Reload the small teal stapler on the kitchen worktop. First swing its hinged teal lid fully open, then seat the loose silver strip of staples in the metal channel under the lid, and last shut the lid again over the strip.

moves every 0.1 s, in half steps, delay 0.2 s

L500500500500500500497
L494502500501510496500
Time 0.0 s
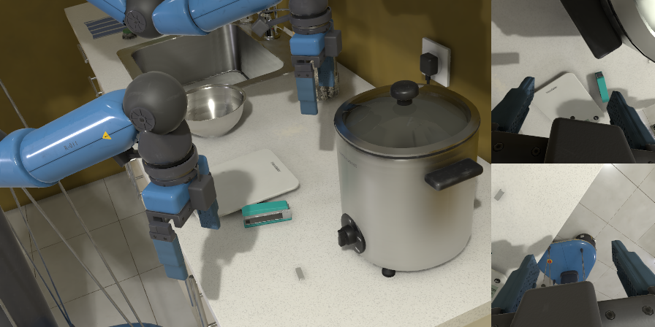C534 R458642405500600500461500408094e385607428 L510633486500600500461500408094e438592517

L490504497500526492489
R500498500 L485510494504548485500
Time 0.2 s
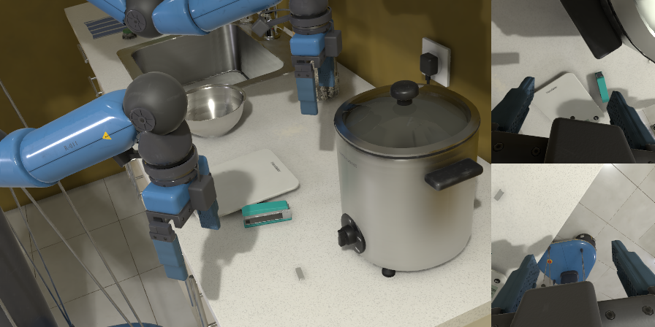C534 R458642405500600500461500408094e385607428 L510633486500600500460500408094e438592517

L477518492508570477490
L472522490513582475500
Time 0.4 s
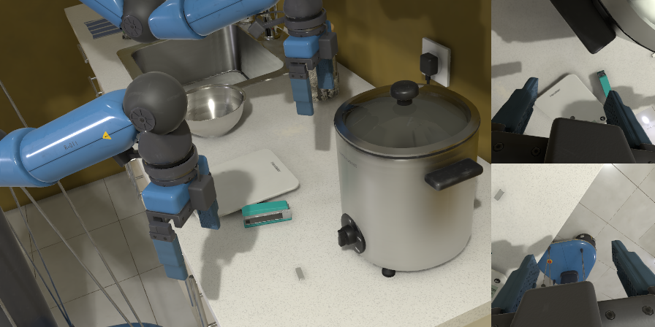C534 R458642405500600500461500408094e385607428 L509634486505600500448502414083e436594517

L470522489518586474493
L470522489524586474500
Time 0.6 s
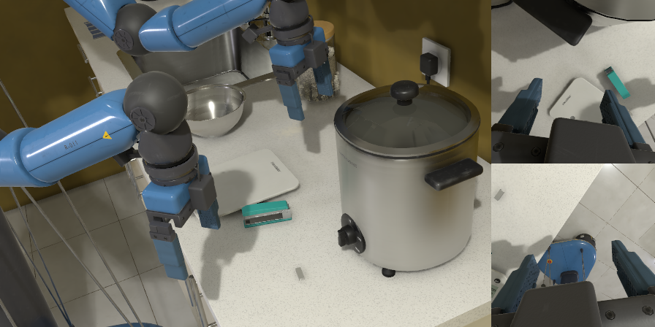C534 R458642405500600500461500408094e385607428 L506636485514599501426511433076e431600517

L471522492529586473492
L472522490532584474500
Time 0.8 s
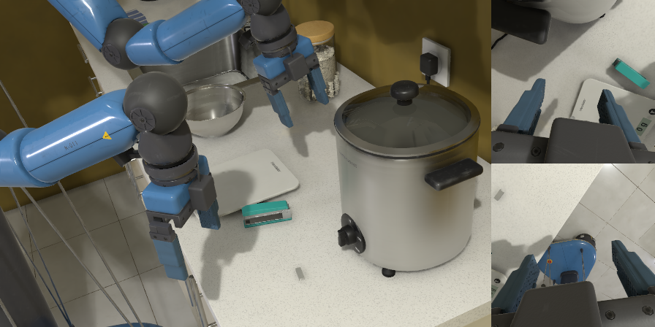C534 R458642405500600500461500408094e385607428 L503638484525597502411524462069e424606518

L472522490538582475493
L472522490543580475500
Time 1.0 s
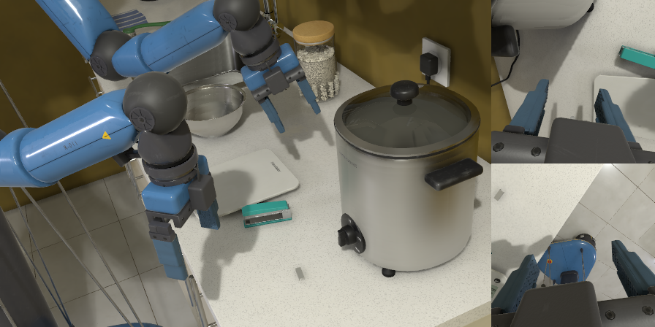C534 R458642405500600500461500408094e385607428 L500641483536593503407536495061e416612519

L472522490546578476492
L469522491550576477500
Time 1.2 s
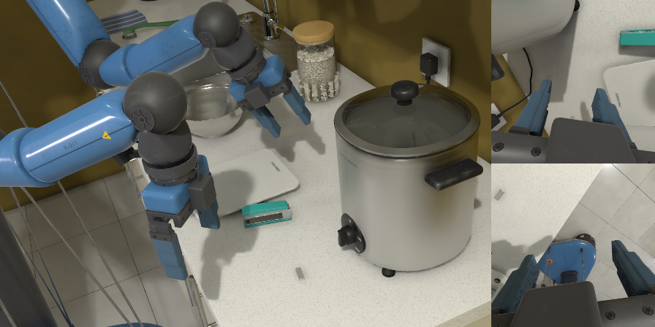C534 R458642405500600500461500408094e385607428 L497643482546589504414543529054e409616521

L470522489555572476493
L472522490559568475500
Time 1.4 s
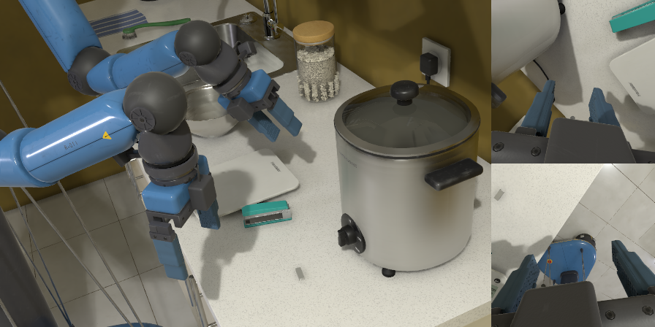C534 R458642405500600500461500408094e385607428 L494646480555583505432542560046e402620523

L472520490561564476496
L477518492553552482500
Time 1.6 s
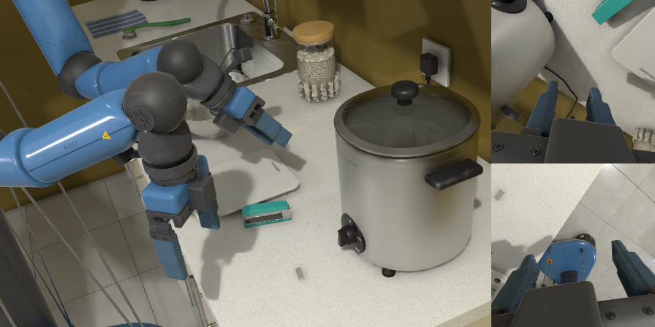C534 R458642405500600500461500408094e385607428 L490648479564576506455531584039e395622525

L483514495539536486500
L490508497523522492500
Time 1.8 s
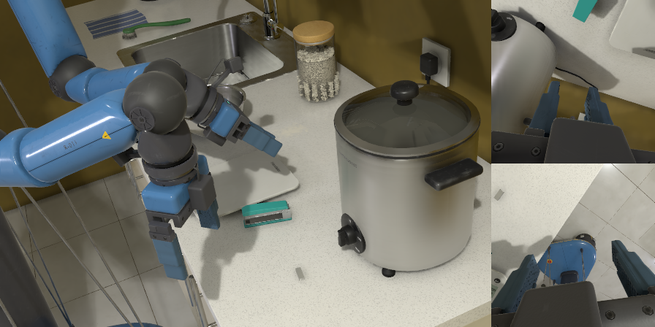C534 R458642405500600500461500408094e385607428 L487650478572569507478514597035e389624528

hold
L500500500
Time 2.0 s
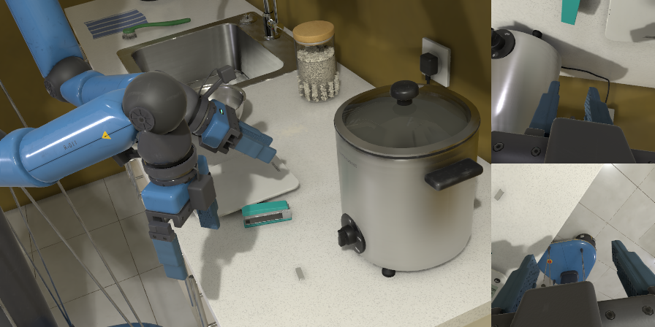C534 R458642405500600500461500408094e385607428 L486652478576565507490502599035e386625530

hold
hold
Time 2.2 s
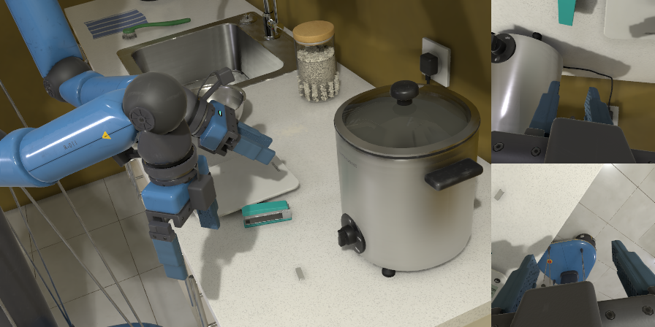C534 R458642405500600500461500408094e385607428 L486652478576564506492500600035e385625531

R500504500 L498504499
R500518500e500518500 L498518499e500518500
R500536500e500536500 L500536500e500536500
